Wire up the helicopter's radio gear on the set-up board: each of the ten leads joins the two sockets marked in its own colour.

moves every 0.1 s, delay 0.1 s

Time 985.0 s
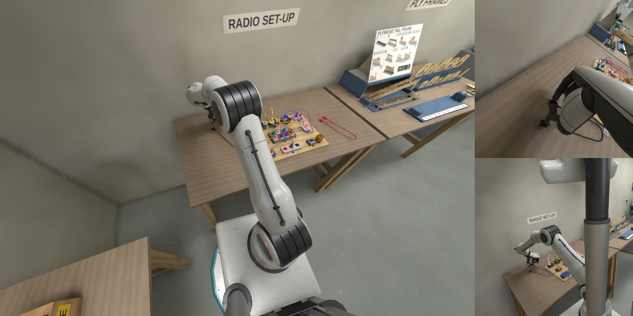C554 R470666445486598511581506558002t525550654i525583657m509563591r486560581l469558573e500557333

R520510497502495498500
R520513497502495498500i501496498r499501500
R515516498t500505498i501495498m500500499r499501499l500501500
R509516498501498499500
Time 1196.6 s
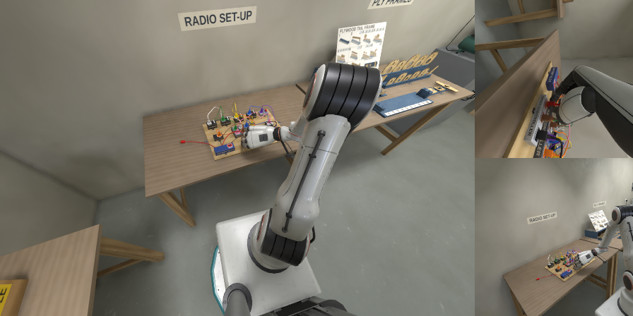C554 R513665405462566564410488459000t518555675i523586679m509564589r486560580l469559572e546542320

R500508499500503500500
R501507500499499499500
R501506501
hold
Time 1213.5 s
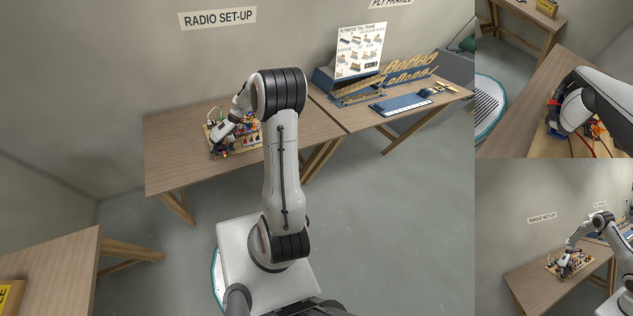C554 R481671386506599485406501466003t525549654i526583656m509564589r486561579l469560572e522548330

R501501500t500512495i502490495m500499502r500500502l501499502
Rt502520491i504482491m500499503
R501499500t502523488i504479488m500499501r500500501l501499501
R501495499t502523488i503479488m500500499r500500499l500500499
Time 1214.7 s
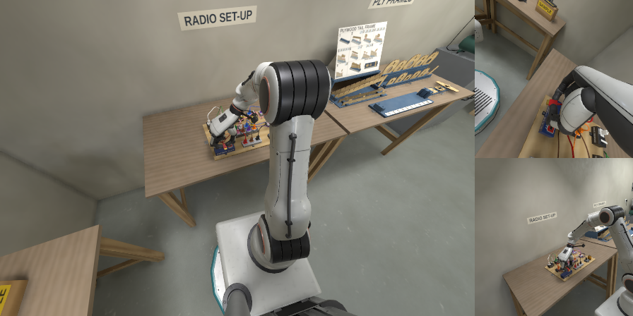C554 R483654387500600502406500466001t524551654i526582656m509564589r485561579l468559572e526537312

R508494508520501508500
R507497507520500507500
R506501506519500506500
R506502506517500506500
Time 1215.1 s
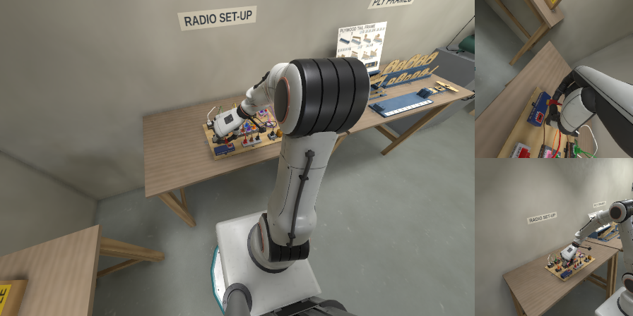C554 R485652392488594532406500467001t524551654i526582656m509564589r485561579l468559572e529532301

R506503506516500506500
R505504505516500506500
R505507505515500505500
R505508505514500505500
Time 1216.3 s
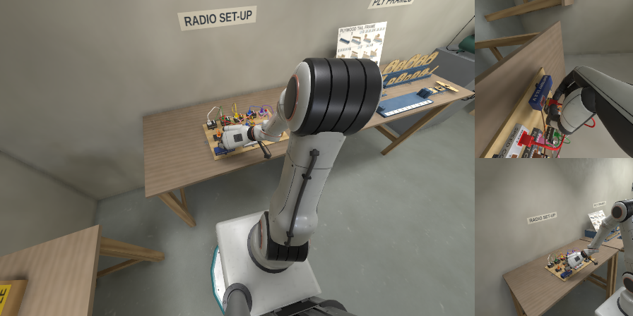C554 R489661400476569568405499467001t524551654i526582656m509564589r485561579l468559572e532533305

R500499499501500500500
R500500499502500502500
R500502499503501504500
R500504500505502505500
R500505500506502506500
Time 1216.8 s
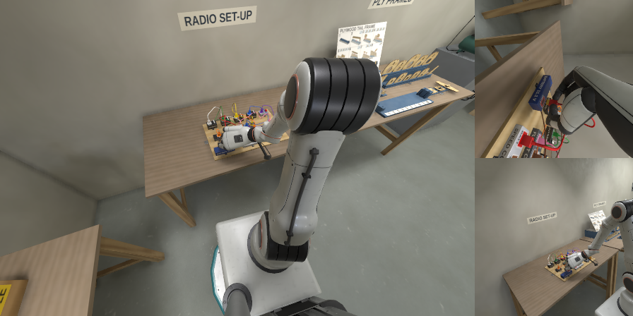C554 R488661400474566571405497468001t524551654i526582656m509564589r485561579l468559572e533534307

R501504500504502504500
R501503499502501502500
hold
hold
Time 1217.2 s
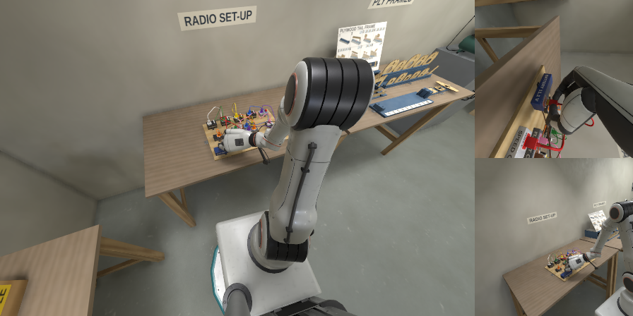C554 R488663400473561574405494470001t524551654i526582656m509564589r485561579l468559572e533535309

hold
R501501499
R501502499500501500500
R500502499
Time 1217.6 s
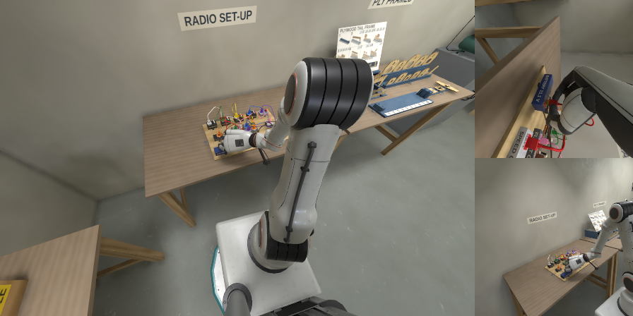C554 R488663400473561574405494470001t524551654i526582656m509564589r485561579l468559572e534535310

R500502499
R501502499
R501502499
R501502499
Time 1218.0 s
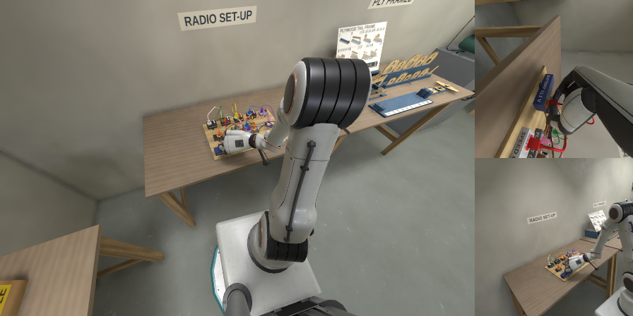C554 R488664400473561575405494471001t523551654i526582656m509564589r485561579l468559572e534536311

hold
hold
R500501500499503500500
R500501500498506499500
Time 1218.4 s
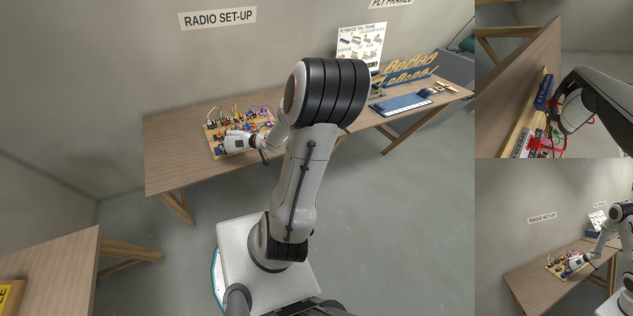C554 R488664400474561575404493473001t523551654i526582656m509564589r485561579l468559572e533535310

R500501500497505500500
R501501501496503500500
R501502500499498500500
R501502500502493500500
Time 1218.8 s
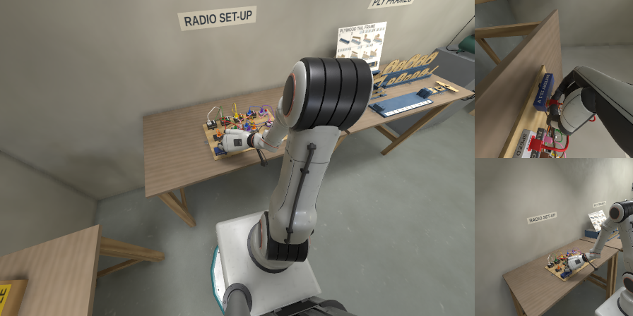C554 R488664401477564573403493475001t523551654i526582656m509564589r485561579l468559572e533535309

R502503500502491501500
R503503499501492503500
R502503500498496503500
R501504501496501502500
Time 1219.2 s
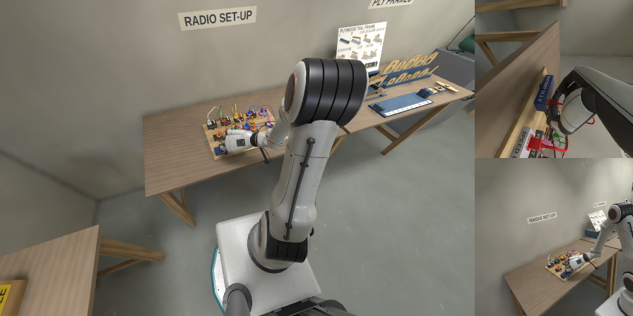C554 R488665400467562571407490465001t522551654i526583656m509564589r485561579l468559572e535537314

R500504501497507500500
R500504501498510498500
R501505500500502499500
R502505500501495502500
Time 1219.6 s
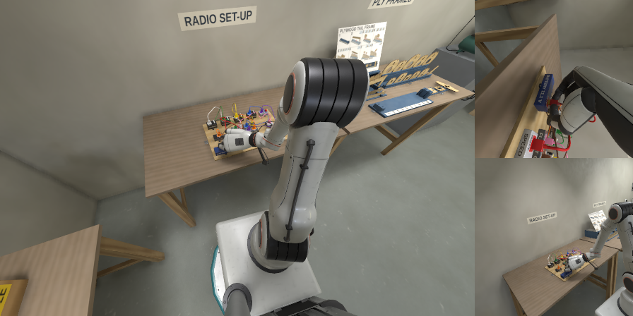C554 R489665401474565571404490474001t522551654i526583656m509564589r485561579l468559572e534536312

R503506500500498502500
R502506501498504500500
hold
R502506500500500500500
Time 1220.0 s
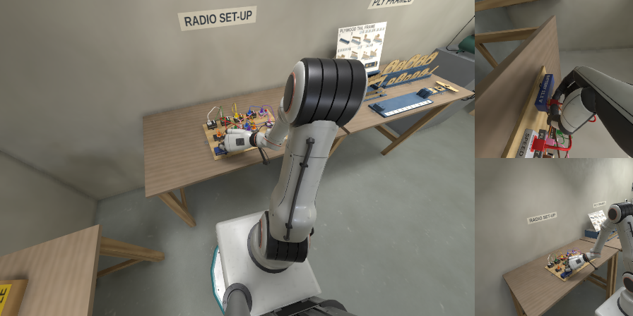C554 R489665401472565570404489473001t522551653i526583656m509564589r485561579l468559572e534537313

hold
R502506500500499500500
hold
hold
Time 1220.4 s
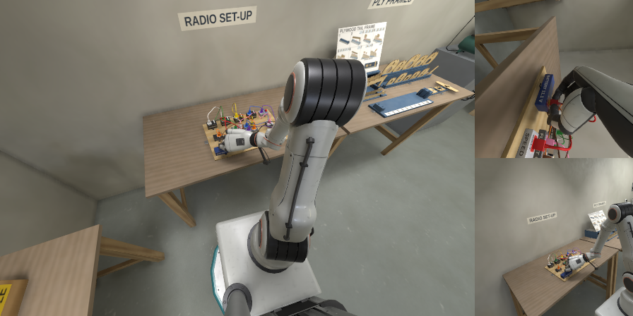C554 R489665401471565570405489471001t522552653i525583656m509564589r485561579l468559572e534537314

R501505500500503500500
R501504501500504500500
R501505501501499500500
R502505501502494501500
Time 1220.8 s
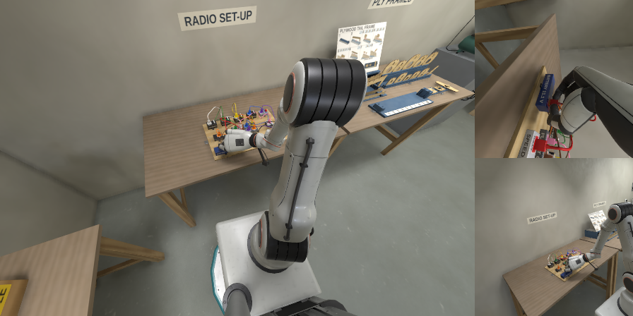C554 R489666401472565571405489473001t522552653i526583656m509564589r485561579l468559572e534537314

R502505501500499500500
R501505501498505499500
R501506500499502500500
R502506500501496501500
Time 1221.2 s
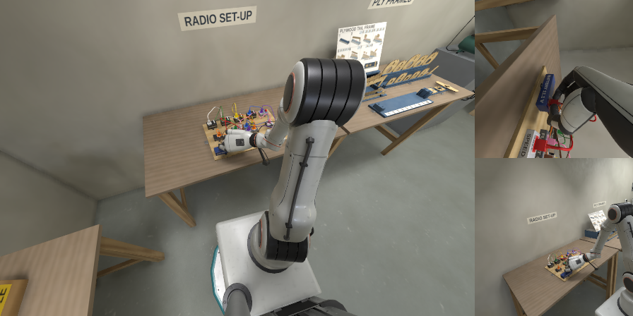C554 R489666401472565571404488473001t522552653i526583656m509564589r485561579l468559572e534537314

R502506501500498500500
R501506501499503499500
hold
R501507501501500500500
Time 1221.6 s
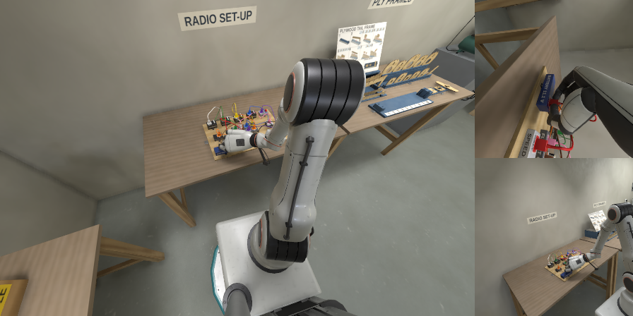C554 R489666401472565570405488473001t522552653i526583656m509564589r485561579l468559572e534537314

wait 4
R501508501
hold
R501508501499500499500
hold
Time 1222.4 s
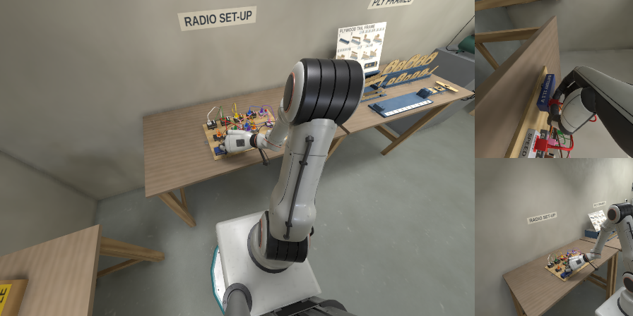C554 R489667401471564571405488472000t522552653i525583656m509564589r485561579l468559572e534537315

hold
R501504500
R501500500
hold
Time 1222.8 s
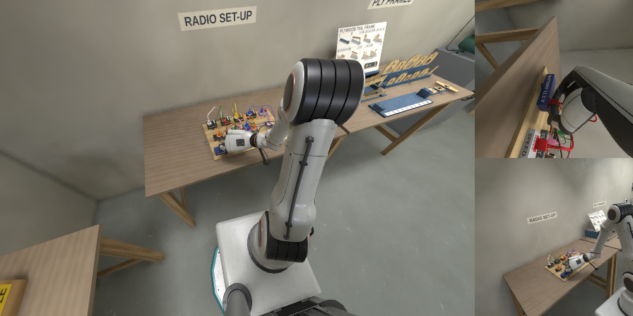C554 R489666401471565570405489472001t522552653i525583656m509564589r485561579l468559572e534537314

R501500500501500500500
hold
hold
R501500500t504518492i503481490m500500499l501501499
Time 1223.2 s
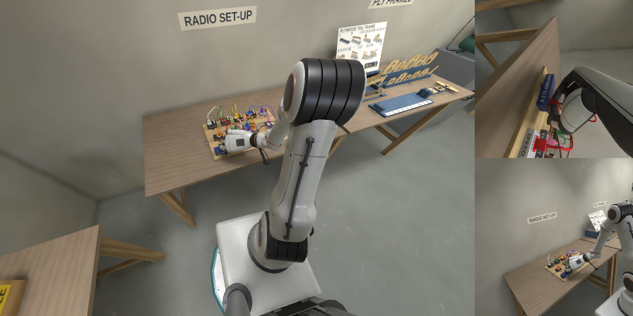C554 R489666401471565571405489471001t522552653i525583656m509564589r485561579l469560572e534537314

R501499500t504514494i503485493r500501499
Rt503510496i502489495
R501499500t503508497i502491496
R501498500t502506498i501492497
R501497501t502506498i501493498
R501497501t501505498i501494498
Rt501505498
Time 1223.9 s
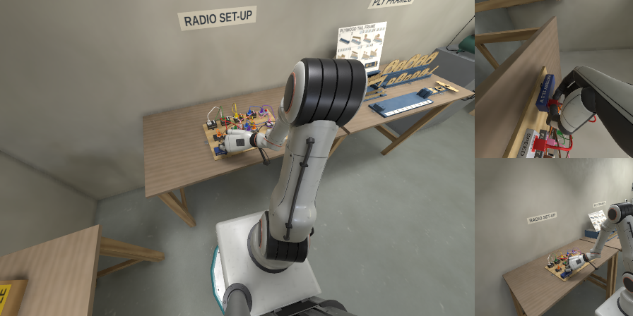C554 R489666400471565570405489472002t523551654i525583657m509564588r486562579l469560572e534537313

Rt501504498i501495498
hold
Rt500503498i500496498
R501498500t500501500i500499500
R501499500t500499500i500501500l500500501
R502498499i500501500l500500501
R502498498t500498500i500502500l501500500
R503496493t500498500i500502500l501500500
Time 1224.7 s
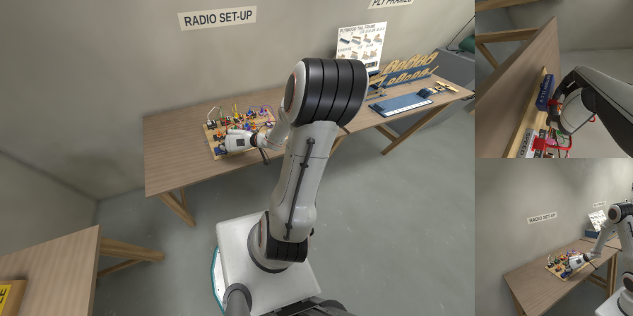C554 R489665400471565571405489472005t523549654i525586658m509564588r485562579l468560572e534537313

R505492488t500494500i499505499m500499503r500499502l501499501
R507486483t501491500i499509499m500499508l501497506
R507483481i499507499m500499508r500497508l500498505
R505488487m500500509r500498505l501498508
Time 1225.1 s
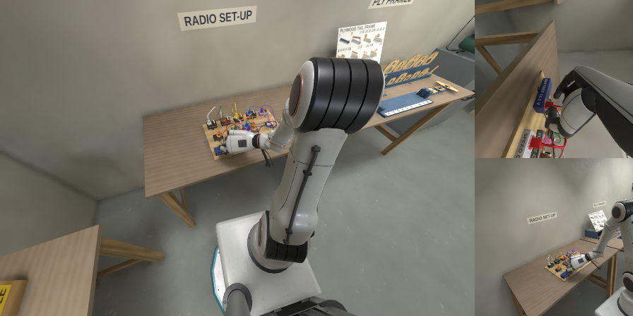C554 R492660394471565571405489472017t524540654i524594656m509563595r486560583l469557576e535533304

Rt500498500m500500508r500498509l501500505
R500500500m500499507r500499507
Rr500499506l500500502
R501499499
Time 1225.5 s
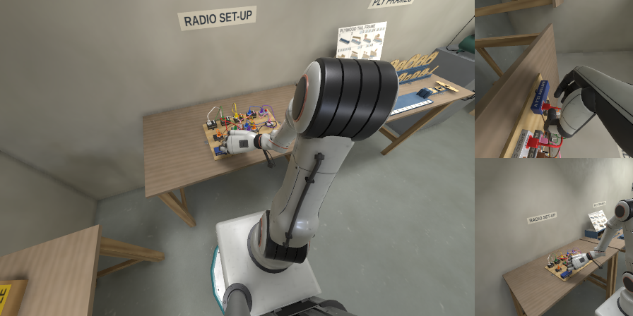C554 R492659393471565571405489472019t524538654i524595656m509562604r486558592l469557582e535532302

R505497494m500500501l501499502
R510494490501500500500
R517489487503498499500
R522486487504495498500l500499501
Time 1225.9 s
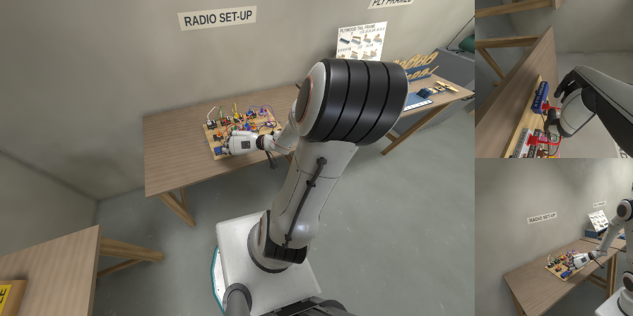C554 R495657390471564571405489471019t524538654i524595656m509562605r486557594l470556584e535532300

R525484489504494498500
R525483493504496497500
R523483495504497497500
R521484495504498497500l501500500
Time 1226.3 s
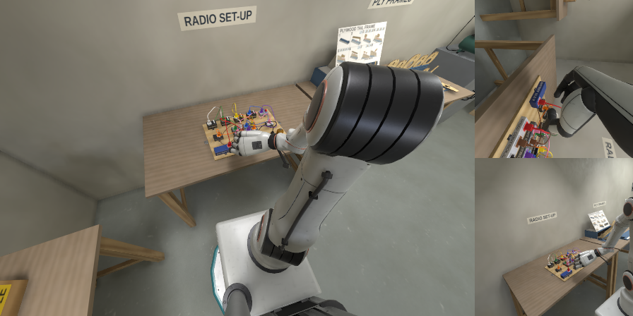C554 R506650386468560573407495463019t524538654i524595656m509562605r486557594l469555584e536530292

R516488496503499497500
R510492497502500498500
R505496498501500499500
R502498500
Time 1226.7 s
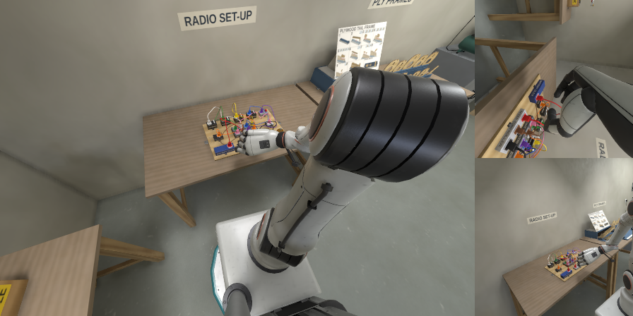C554 R512645384468557575408499462019t524538654i524595656m509562605r486557594l470555584e536529286

hold
hold
hold
hold
R510498502501503500500t499496500i499504500
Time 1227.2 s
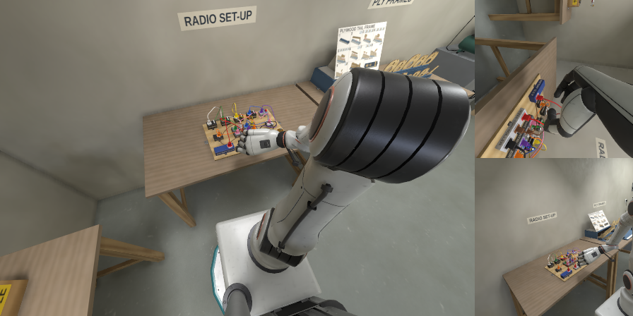C554 R512645384468557575408499462019t524538654i524595656m509562605r486557594l470555584e536529286

R522495506502505499500
R533492510502507499500t500497500
R540491513503509499500
R542491513503510498500
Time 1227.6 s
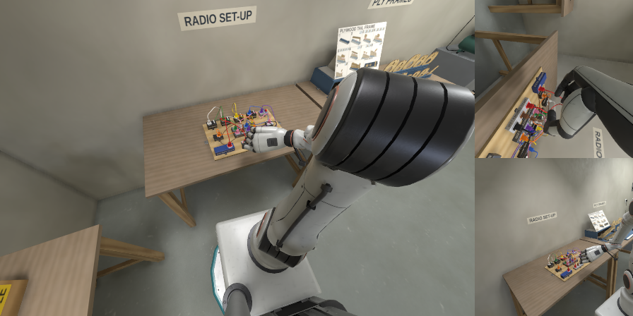C554 R526642389477555580404501471025t523535654i523599656m509562605r486557594l470555584e537529286

R543491514503510498500
R543490514503510497500
R543490514502509497500
R543490514502509497500
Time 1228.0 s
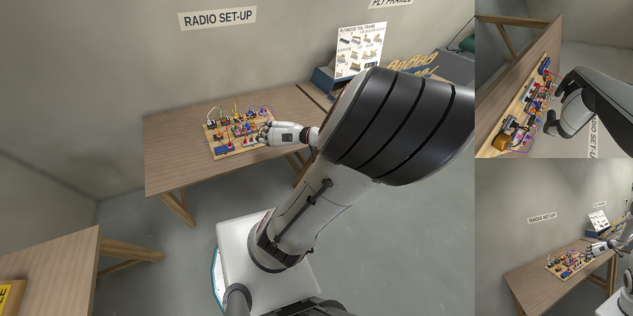C554 R545638395489552585401505485025t524535654i523599656m509562605r486557594l470555584e539529286

R543491514503508497500
R544490514503508497500
R543491514503508498500
R543490514503507497500
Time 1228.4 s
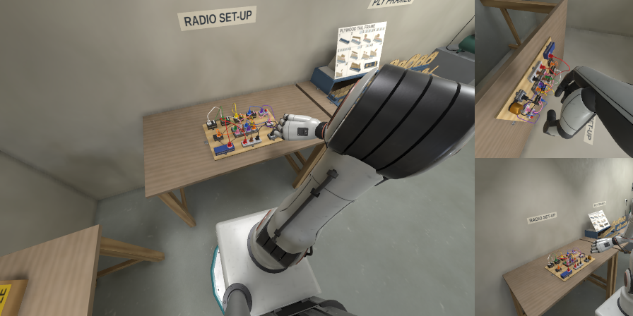C554 R565634401500549587400508496025t524535654i523599656m509562605r486557594l470555584e544530289

R543490513503507497500
R541491513503507497500
R536493512502506497500
R528493509502504497500
